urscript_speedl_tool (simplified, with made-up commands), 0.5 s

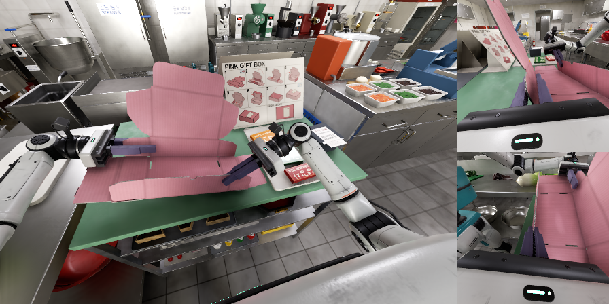R -7 400 268, -84 41 -35, -31 17 94, 3. L -251 346 365, 95 21 25, 27 -8 -96, 20. Base. Head -15 46. Camera 478, 0 72 70, 100 0 0

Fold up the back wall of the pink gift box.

right: speedl(in_tool([-0.005, 0.005, 0.014, 0.01, -0.12, 0.05]), a=5)
right: rq_move(255)
left: speedl(in_tool([-0.041, -0.002, -0.006, -0.02, -0.17, 0.06]), a=5)
left: rq_move(103)
set_base([0.000, 0.000, 0.000])
set_head([0.00, 0.00])
